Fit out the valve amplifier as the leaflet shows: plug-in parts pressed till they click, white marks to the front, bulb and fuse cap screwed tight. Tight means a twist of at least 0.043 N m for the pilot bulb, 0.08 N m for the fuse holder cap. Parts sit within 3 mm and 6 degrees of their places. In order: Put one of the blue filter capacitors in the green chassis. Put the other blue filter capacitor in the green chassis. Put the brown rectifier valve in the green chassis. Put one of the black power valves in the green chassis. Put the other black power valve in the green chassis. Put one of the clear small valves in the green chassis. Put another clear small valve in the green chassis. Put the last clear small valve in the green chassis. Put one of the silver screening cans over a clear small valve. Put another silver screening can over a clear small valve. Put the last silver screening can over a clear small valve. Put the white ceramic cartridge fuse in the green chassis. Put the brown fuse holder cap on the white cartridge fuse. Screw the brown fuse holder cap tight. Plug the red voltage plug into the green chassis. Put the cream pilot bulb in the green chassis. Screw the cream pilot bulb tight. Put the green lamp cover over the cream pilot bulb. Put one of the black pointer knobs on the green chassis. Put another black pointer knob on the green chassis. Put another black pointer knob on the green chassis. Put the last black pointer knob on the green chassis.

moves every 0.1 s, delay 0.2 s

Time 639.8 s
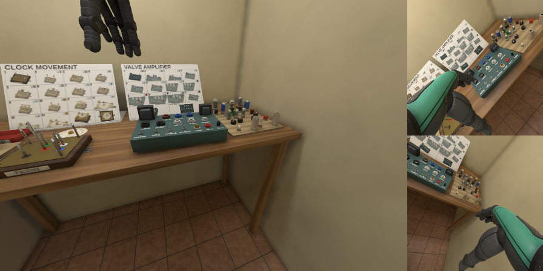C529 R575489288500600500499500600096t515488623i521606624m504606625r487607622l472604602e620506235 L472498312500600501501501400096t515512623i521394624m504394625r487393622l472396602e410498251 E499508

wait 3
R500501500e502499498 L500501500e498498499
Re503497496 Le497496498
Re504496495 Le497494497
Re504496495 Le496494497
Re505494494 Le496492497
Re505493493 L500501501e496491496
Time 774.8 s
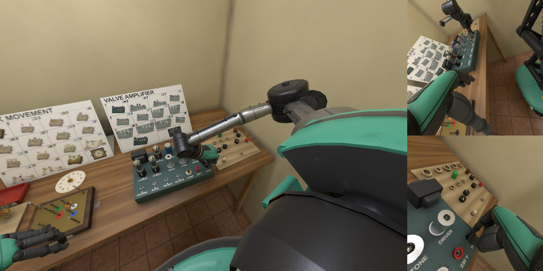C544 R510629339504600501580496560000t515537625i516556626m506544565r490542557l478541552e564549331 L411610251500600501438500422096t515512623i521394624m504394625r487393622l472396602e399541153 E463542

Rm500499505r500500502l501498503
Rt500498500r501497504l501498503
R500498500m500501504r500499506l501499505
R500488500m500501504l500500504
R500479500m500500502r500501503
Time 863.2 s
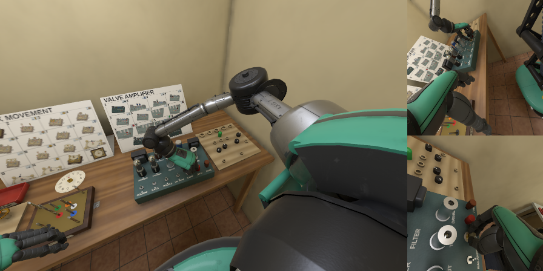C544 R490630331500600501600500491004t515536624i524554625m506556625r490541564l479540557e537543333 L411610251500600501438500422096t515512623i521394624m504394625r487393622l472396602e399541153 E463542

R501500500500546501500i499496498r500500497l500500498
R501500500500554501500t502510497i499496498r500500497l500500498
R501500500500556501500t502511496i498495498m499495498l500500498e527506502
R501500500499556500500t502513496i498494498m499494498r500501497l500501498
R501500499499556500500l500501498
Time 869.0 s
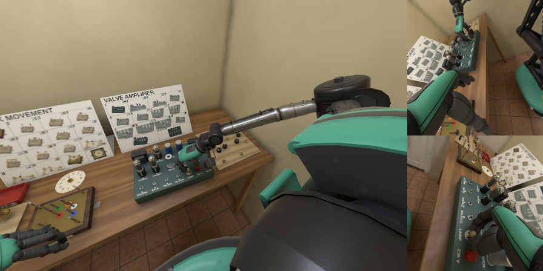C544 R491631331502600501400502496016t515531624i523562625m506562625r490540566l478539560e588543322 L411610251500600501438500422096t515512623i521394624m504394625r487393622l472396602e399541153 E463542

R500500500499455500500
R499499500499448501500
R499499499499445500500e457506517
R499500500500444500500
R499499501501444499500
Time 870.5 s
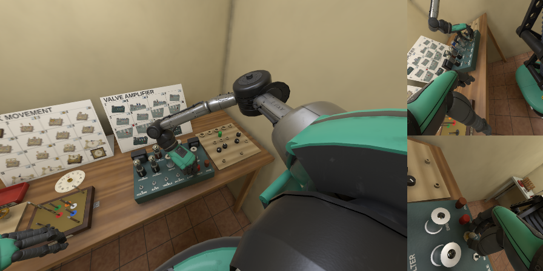C544 R491630331500600500593500463016t515531624i523562625m506562625r490540566l478539560e539544333 L411609251500600501438500422096t515512623i521394624m504394625r487393622l472396602e399541153 E463542

hold
hold
Rt500502500i500498500m500498500
R501499500t500505500i500495500m500495500
Rm500495500
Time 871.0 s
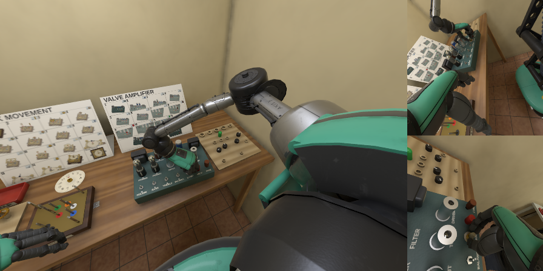C544 R490630331501600502600499492016t515531624i523562625m506562625r490540566l478539560e537543333 L411609251500600501438500422096t515512623i521394624m504394625r487393622l472396602e399541153 E463542

Rt500505500i500495500m500495500
R500500500t500500499i500495500m500495500
Ri500495500m500495500
Rt500503499m500499499
Rt501511498i499498499m500497498r500500499l501500499
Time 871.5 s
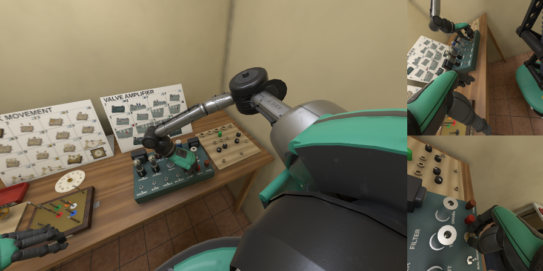C544 R491630331501600502600499492007t515534625i524555626m506556626r490540566l478539560e537543333 L411609251500600501438500422096t515512623i521394624m504394625r487393622l472396602e399541153 E463542

Rt501518495i499496497m500494496r500500497l501500497
Rt501516495
Rt501513496r500500497l501500497
R501499500500509501500r500500497l501500497e501498500
R501499500500520501500r500500497
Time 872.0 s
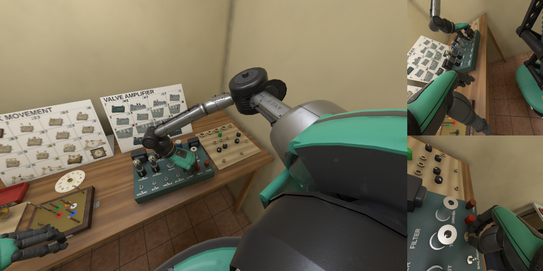C544 R491630331501600502600499492003t516536624i524554625m506555625r490540563l479539557e537543333 L411609251500600501438500422096t515512623i521394624m504394625r487393622l472396602e399541153 E463542

R501500500499535500500r500500497l500500498
R501500500499547500500t501515495i499494498m499492496r500501497l500500498
R501500500500554500500t501517494i498494498l500501498e520507502
R501500500500556501500i498493498m499491496r500501498l500501498
R501500500500557501500
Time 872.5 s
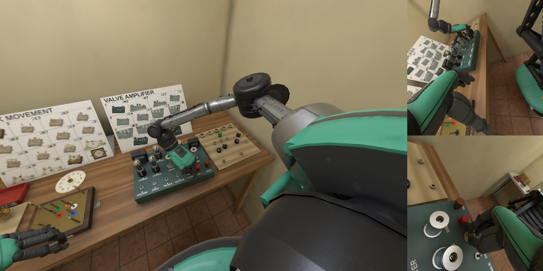C544 R491630331501600501581500441003t516536624i524554625m506555625r490540558l479539553e540546333 L411610251500600501438500422096t515512623i521394624m504394625r487393622l472396602e399541153 E463542

R501499499500557501500r499501499l500501499e539501499
R501500499500556501500
R501500500500556501500
R501500500500556501500r500502499l500501499e549497490
R500500500500556501500
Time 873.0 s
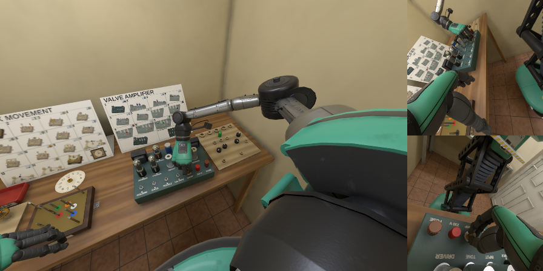C544 R491630331501600502493502400002t515537624i523553625m505555625r490541557l478541552e557547333 L411610251500600501438500422096t515512623i521394624m504394625r487393622l472396602e399541153 E463542

R500500500500556501500
R501500500500555501500e542492483
R501500500501549501500
R500500500501542501500
R500500500501537501500i498492496m500490495
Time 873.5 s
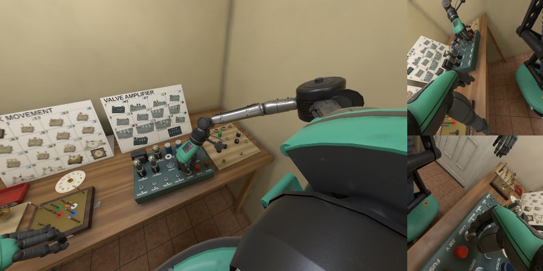C543 R491631331502600501413502451002t515538624i524554625m505555625r490543556l478542551e580545326 L411610251500600501438500422096t515512623i521394624m504394625r487393622l472396602e399541153 E463542

R500500500500533502500
R500500500500531501500t503511496i499495498m501493497
R500500501500532500500
R500500501500533500500
R500500500500536501500i498496499
